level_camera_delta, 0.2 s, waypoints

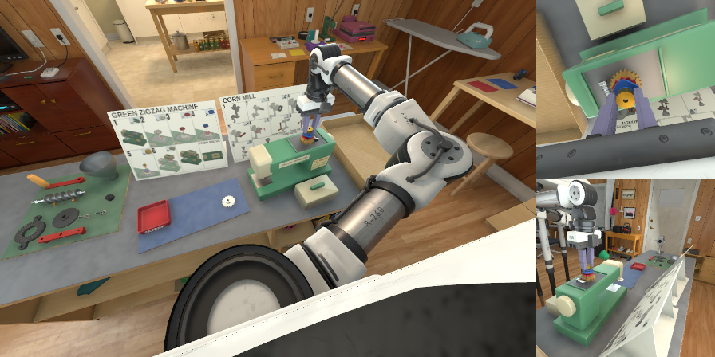R 153 416 543, 0 100 -1, -95 0 -32, 24. Base. Camera 672, 0 80 60, 100 0 0

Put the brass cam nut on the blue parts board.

R500498501501446501476 B500500500
